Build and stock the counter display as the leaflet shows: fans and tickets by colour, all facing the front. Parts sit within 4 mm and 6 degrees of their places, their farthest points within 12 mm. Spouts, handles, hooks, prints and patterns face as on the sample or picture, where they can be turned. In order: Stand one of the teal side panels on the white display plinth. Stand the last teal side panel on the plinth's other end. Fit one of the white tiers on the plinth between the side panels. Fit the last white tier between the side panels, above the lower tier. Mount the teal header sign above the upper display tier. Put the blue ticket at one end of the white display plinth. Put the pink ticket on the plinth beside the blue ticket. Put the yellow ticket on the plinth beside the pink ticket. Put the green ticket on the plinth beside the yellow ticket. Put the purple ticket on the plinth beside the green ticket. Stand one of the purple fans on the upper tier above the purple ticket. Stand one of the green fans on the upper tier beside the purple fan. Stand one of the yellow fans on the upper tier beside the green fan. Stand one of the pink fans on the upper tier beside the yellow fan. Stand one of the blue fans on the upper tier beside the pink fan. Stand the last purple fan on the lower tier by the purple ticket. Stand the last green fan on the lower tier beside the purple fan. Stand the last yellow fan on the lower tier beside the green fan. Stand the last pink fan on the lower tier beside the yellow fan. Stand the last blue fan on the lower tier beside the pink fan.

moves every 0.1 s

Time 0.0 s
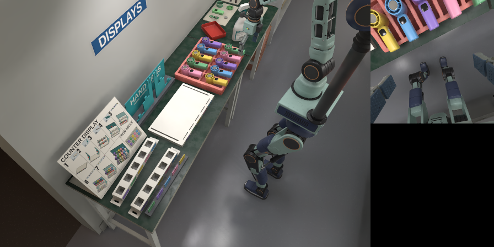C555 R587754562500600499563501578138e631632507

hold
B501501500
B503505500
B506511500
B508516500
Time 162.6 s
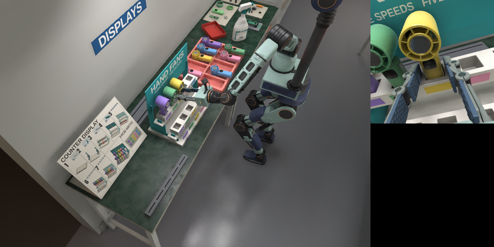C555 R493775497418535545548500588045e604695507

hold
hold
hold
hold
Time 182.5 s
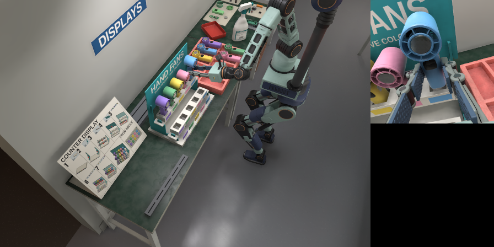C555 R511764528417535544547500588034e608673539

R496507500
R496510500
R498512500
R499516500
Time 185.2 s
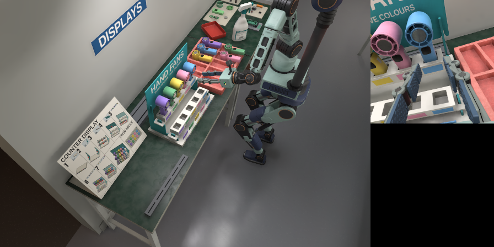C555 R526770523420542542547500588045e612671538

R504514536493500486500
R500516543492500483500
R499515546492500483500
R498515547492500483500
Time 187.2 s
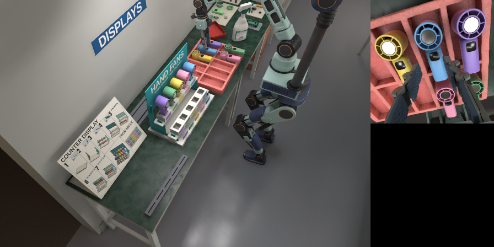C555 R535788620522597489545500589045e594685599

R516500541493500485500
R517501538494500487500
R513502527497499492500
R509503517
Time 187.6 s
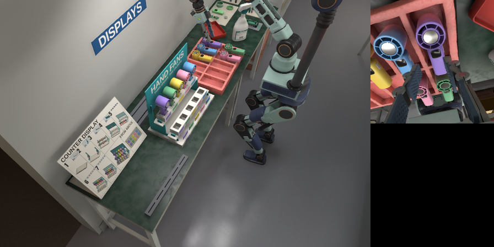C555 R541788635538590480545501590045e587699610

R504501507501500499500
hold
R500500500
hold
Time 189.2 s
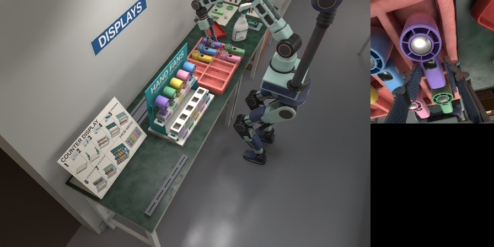C555 R547800635540590481544500590043e588699611

hold
hold
hold
hold
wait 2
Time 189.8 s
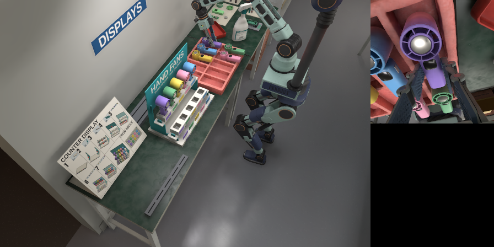C555 R547800635540590481544500590034e588699611

R500493500
R500485500
R499475499
R500468496
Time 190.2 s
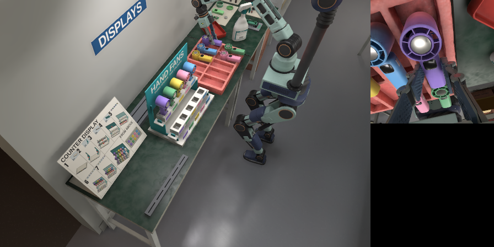C555 R547794635540590481544500590034e589696610

R501463484
R502463471
R501471459e513477481
R501480451
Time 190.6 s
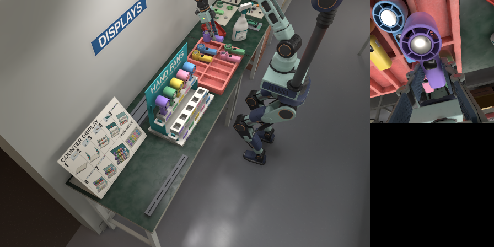C555 R547780624540590481544499590034e594686603

R501486448
R500490447499500500500
R499493448
R498494446
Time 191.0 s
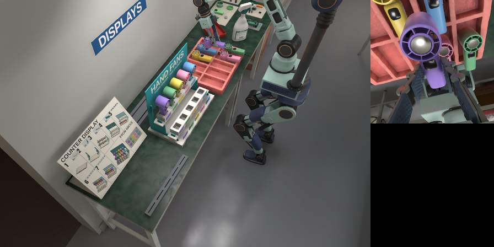C555 R548775601540590481544499590034e598679593

R497495445
R497495445
R497496446500500502500
R496496446502500505500
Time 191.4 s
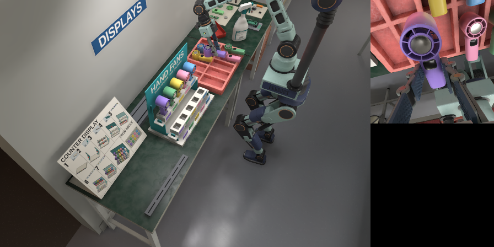C555 R547773580540590481544499590034e600675584

R495496446504500510500
R494496446507500515500
R494496448508501517500
R493496448508501517500
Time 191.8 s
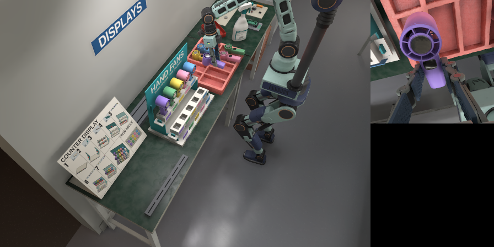C555 R545772554521597491544499590034e609668572

R492497448507500516500
R491496447507500516500
R490496447508500517500
R490496448508500517500
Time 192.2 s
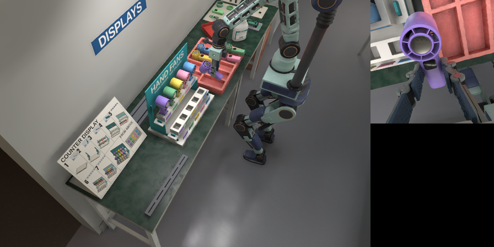C555 R541771531496600504545498589034e616665562

R490496447508500517500
R489496447508501517500
R488496448507501517500
R487496449507500517500
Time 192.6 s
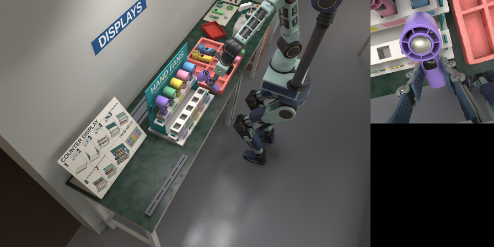C555 R537770508472594516546498589034e614667552

R485496449508500517500
R484496448508501517500
R483496449508501517500
R481497449508500517500
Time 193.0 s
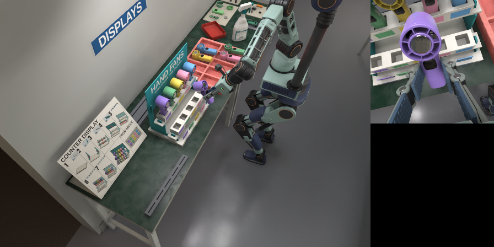C555 R530768486450582528547498588034e606675535

R478498452508500517500e485532453
R476499454508500518500e487537452
R472501456509500518500
R468504460509499517500
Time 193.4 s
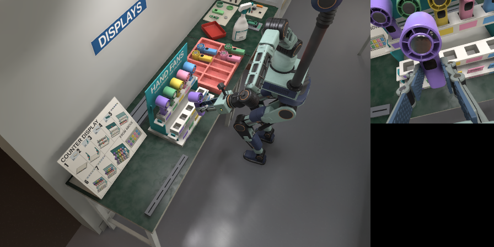C555 R519768465432562538548499588034e601692513

R462511469509499517500
R458517479508500517500
R459523491507500514500
R464525502505499511500
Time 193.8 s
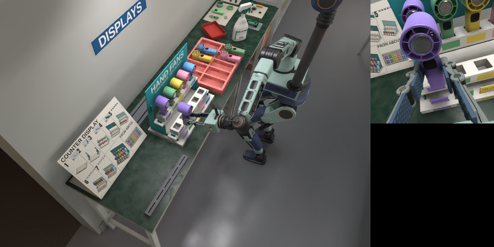C555 R503775454420540545549499587034e597717496

R474520508503499506500
R483514508502499502500
R492506506
hold
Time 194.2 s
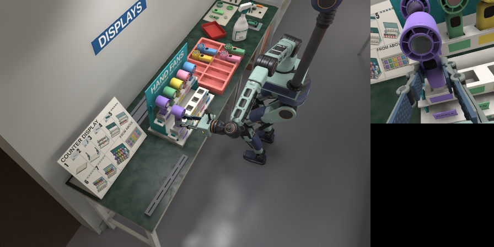C555 R495781456417534545548500588034e595724495

hold
hold
hold
R497504501499500500500
R495508501
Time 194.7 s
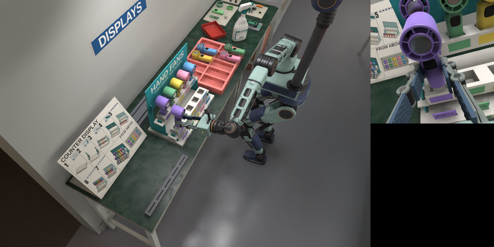C555 R495782457417534545548500588034e594724495

R495511501
R497512500500500500500
R499515500
R500518500
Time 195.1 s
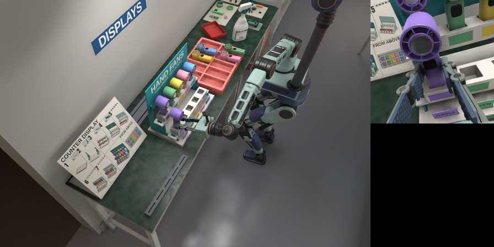C555 R493788457418535545548500588034e593728494

R501516500
R501511500
R500506500
hold
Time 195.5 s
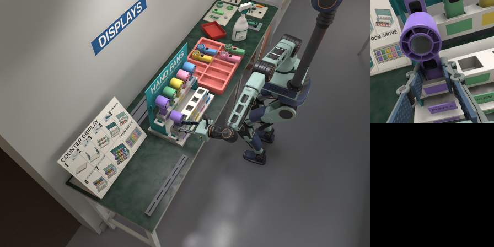C555 R493793457417534545548500588034e593732493

hold
R500501500500500500511
hold
hold
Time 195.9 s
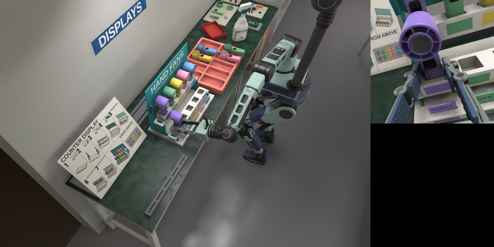C555 R493793457418534545548500588045e593732493

hold
hold
hold
hold
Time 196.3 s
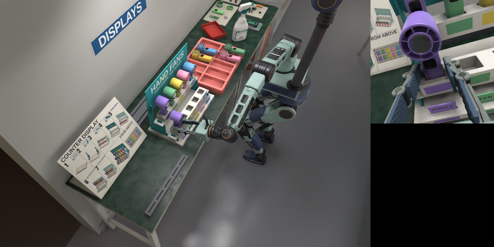C555 R493793457417534545548500588045e593732493

hold
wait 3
R506497497
R512494493
R520491489
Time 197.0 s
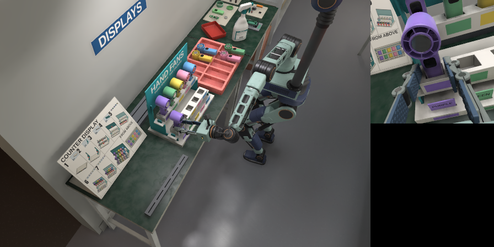C555 R496792456417534545548500588045e594731493

R524491489499500499500
R526492500499500498500
R524493516498500496500e502461513
R521496533496500491500
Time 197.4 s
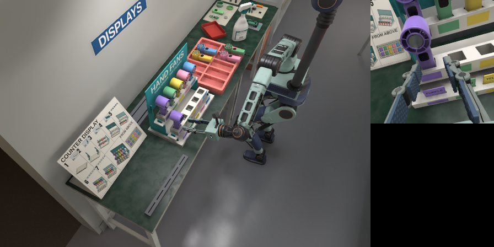C555 R507788456418538544547500588045e598719494

R518498545493500486503
R516499552491501483500
R515500553491501482500
R514501553491500482500
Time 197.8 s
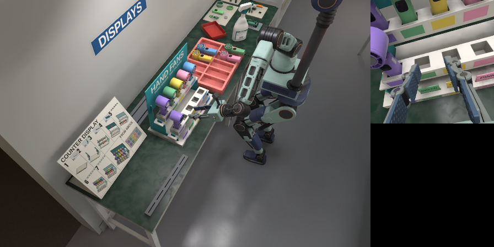C555 R513788474427556538547500588048e596694513

R513500554491500482500
R512500555491501482500
R512501555492501481500
R512501554492500481500
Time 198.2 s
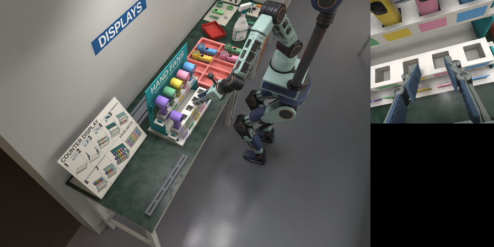C555 R519788497444577529547500589048e599679536

R513500554491500482500
R513500553491500482500
R514500553492500482500
R515500554492500482500e505493543
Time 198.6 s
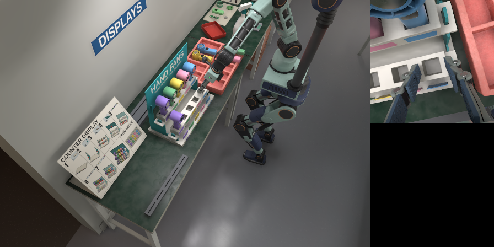C555 R526788523469594517546499589048e603671555

R516500554491500482500
R517501553491500482500
R518500551491500483500
R520500551492500483500
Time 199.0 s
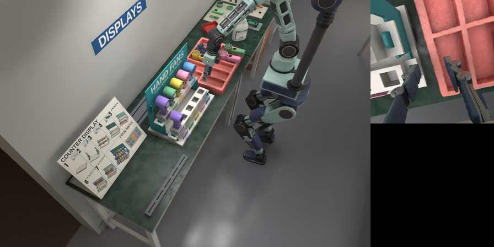C555 R532788543491599505545500589048e605670572

R522500552492499482500
R523500551492499482500
R524500550492500482500
R525500549492500482500e490515534
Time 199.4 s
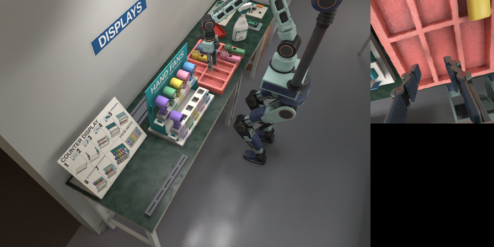C555 R541787564517598492545500590048e603673585

R527500549492499483500
R528500549493499486500
R529500547495500490500
R530500547498500494500
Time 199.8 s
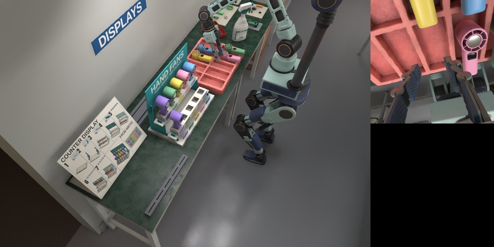C555 R554787588539590480544501590048e602678597

R532500547
R533500545
R533501543
R531502539
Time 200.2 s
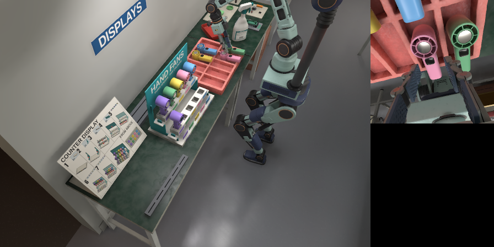C555 R567787605541589479544501590048e610676601

R530502535
R523503525
R514503515
R506502507
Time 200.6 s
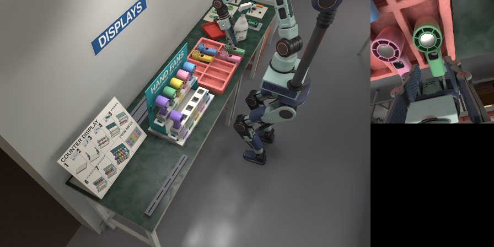C555 R578788618540589479544501590048e615675603

hold
hold
hold
R503505498500500499500e501502504
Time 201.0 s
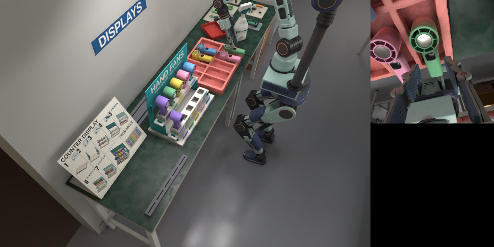C555 R579789619541589480544500590048e615675603

R506511496
R509519495
R511524494501500500500
R510521495
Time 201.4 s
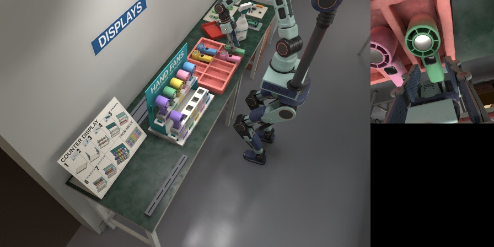C555 R583796617542589480544499590048e614676605

R507514496
hold
R501502500
R500500500
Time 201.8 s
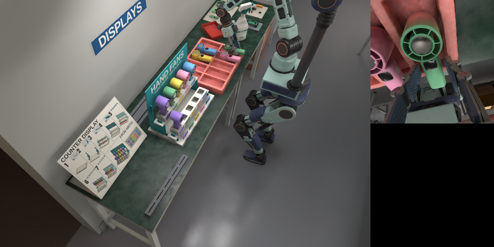C555 R584800616542589480544499590048e614677606

R500500500500500500476
hold
hold
hold
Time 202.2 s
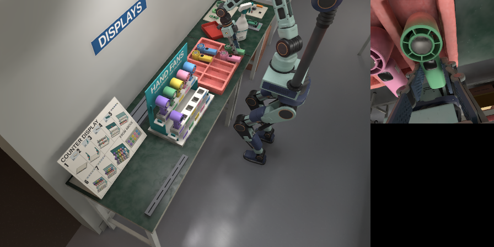C555 R584800616542589480544499590034e614677606

hold
hold
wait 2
R500493500
R500484500
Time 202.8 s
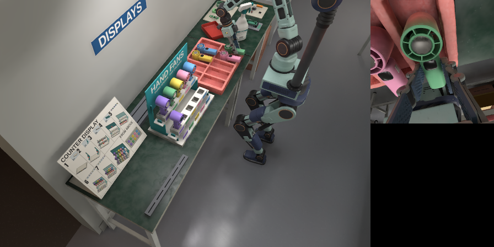C555 R584800616542589480544499590034e614677606

R500473499
R498466495
R493464483
R487467469
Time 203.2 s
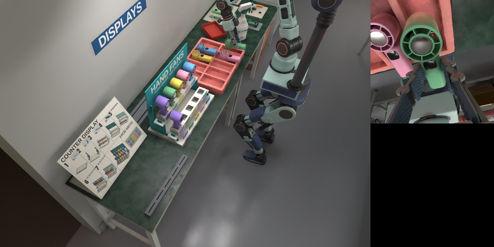C555 R584788615541589481544499590034e619671598

R482476457
R479485451
R479493449
R477497448
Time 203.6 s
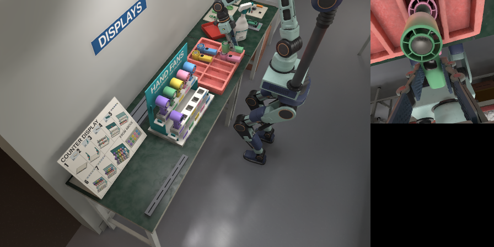C555 R575778593542589481544498590034e618669590

R477499447e487503496
R476500448
R477501450
R476501448499501501500
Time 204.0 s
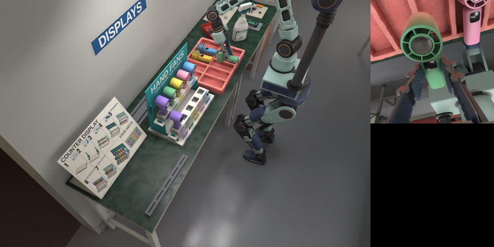C555 R565778571542589481544498590034e610671587

R476502449
R476502449
R476502450501500505500
R476502453504500510500
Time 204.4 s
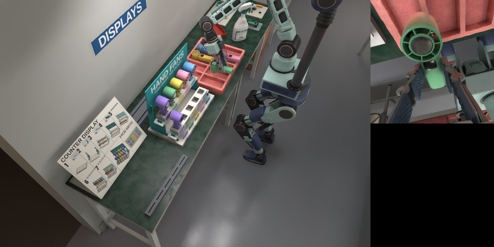C555 R555779548540590482544499590034e601674583

R480501460506500514500
R482500466507501517500
R483500470508501518500
R483500470509500518500
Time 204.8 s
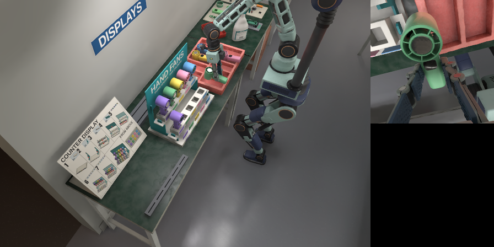C555 R547780533518598492545499589034e604671572

R483500470509500517500
R483499470509500518500
R483500470508500518500
R483500470508500518500
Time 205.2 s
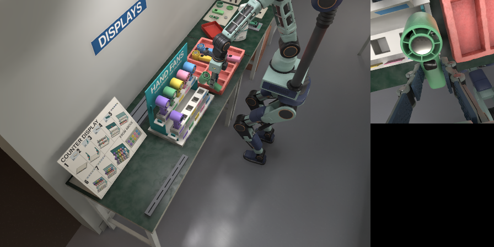C555 R540780520493600506545498589034e607669562

R483499469509501518500
R483499469509501518500
R483499471508500517500e493507475
R482499470508500518500e491510473
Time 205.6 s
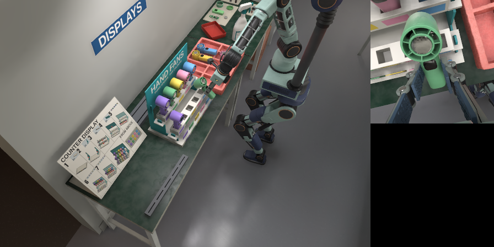C555 R532780506467593519546498589034e605671550

R482498471509500518500
R482498470509500518500
R481498470509500518500
R481499471509500518500
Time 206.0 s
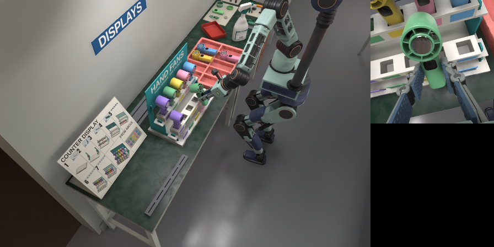C555 R525780495447580529547499588034e601678535

R481498471509500518500
R481498472509500518500
R480498473509500518500
R479498474509500518500
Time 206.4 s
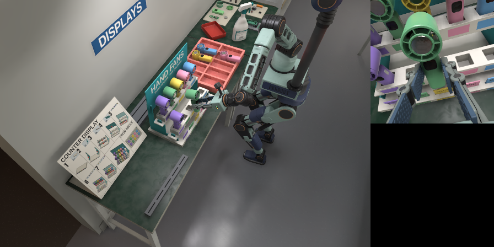C555 R517779482429559539547499588034e598690518

R476499475508500517500
R474502478507500514500
R477506488505500509500
R484508498502499504500
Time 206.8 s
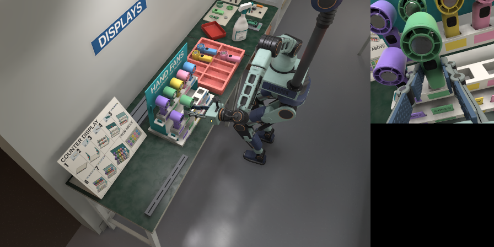C555 R505780472418536545548500588034e595705504

R491504503
R497501502500500500500
hold
hold
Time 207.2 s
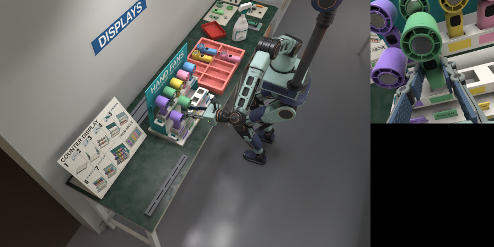C555 R503781472418535545548500588034e594707504

R497503501501500502500
R495507501502500503500
R495510501
R497512501501500501500
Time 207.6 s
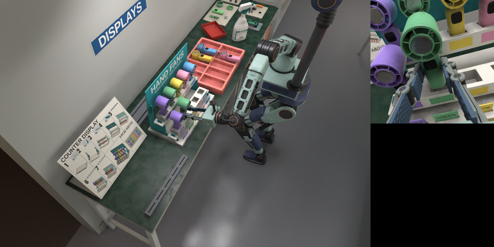C555 R501784472417532545548500588034e594710503

R499514501
R500519500
R498519501
R499511501
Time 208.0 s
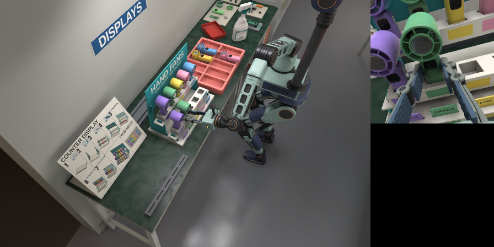C555 R501791472417532546548499588034e593714501

R499506501
R499502501
hold
hold
R499500501500500501511
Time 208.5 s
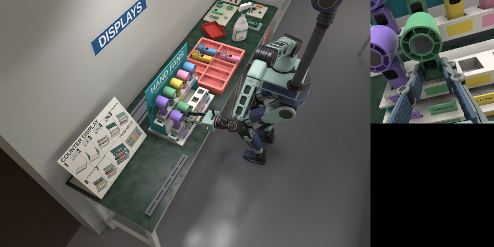C555 R502793472417532545548500588034e593715500

hold
R499501500500500500500
R500500500
hold
